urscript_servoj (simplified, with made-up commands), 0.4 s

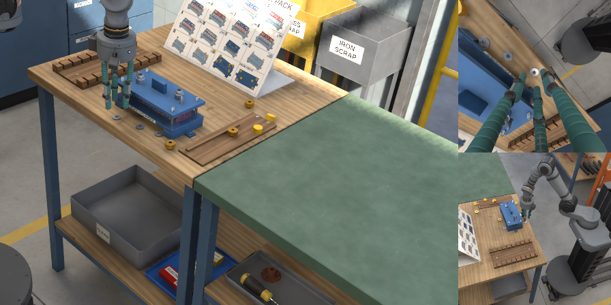R joints 38 3 32 131 -5 20 -137, 395 -285 913, 0 0 -100, -100 0 0, 38. Torso joints 818. Base. Camera -559 -1476 1812, 64 52 -57, 68 -73 10
servoj([0.6698, 0.0545, 0.5548, 2.2855, -0.0864, 0.3514, -2.3869])
rq_move(180)
set_torso([0.818])
set_base([0.000, 0.000, 0.0000])

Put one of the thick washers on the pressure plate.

servoj([0.6645, 0.0595, 0.6328, 2.2887, -0.0647, 0.2571, -2.3613])
